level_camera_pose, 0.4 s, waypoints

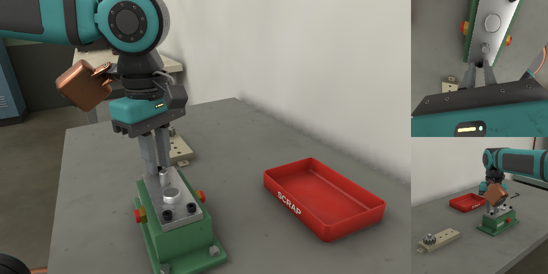R -96 231 410, 0 100 0, -63 0 -78, 19. Camera 323, -3 42 91, 100 7 0
R476558352500600500437500422019

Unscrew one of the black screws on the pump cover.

R476558352500600500401500516019
